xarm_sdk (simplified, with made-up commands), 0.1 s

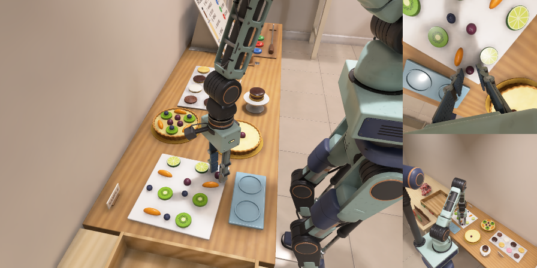R 414 195 33, -1 -1 -100, 72 -70 0, 34. Base. Camera 336 775 678, 16 -74 -65, -97 -22 1
arm.set_servo_cartesian([414.3, 195.2, 32.8, -179.8, 0.7, 45.8])
arm.set_gripper_position(210)
base.move(0.0, 0.0, 0.0)

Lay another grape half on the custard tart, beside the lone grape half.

arm.set_servo_cartesian([413.5, 195.6, 32.8, -179.6, 0.2, 45.8])
arm.set_gripper_position(123)
base.move(-0.2, -0.2, 0.0)
